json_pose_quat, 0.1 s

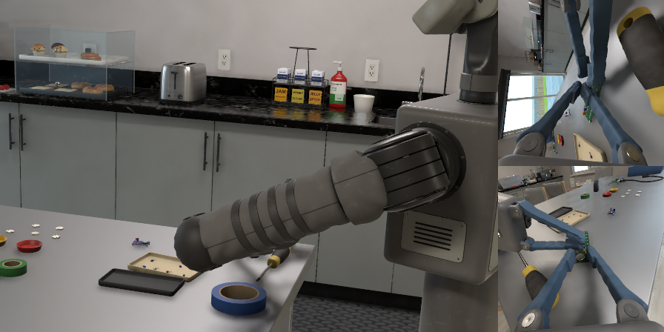R 584 -141 25, 44 83 -33, 88 -47 0, 24. L 601 -109 38, 79 -46 -41, -35 21 -91, 0. Camera -397 1285 615, 56 -80 -22, -81 -58 5
{"right": {"position": [0.584, -0.141, 0.025], "rotation": [0.297, -0.699, -0.422, -0.495], "gripper": 0.024}, "left": {"position": [0.601, -0.109, 0.038], "rotation": [0.272, -0.417, 0.728, -0.471], "gripper": 0.000}}

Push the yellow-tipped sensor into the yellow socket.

{"right": {"position": [0.583, -0.143, 0.017], "rotation": [0.295, -0.703, -0.422, -0.491]}, "left": {"position": [0.602, -0.109, 0.031], "rotation": [0.272, -0.417, 0.729, -0.470]}}
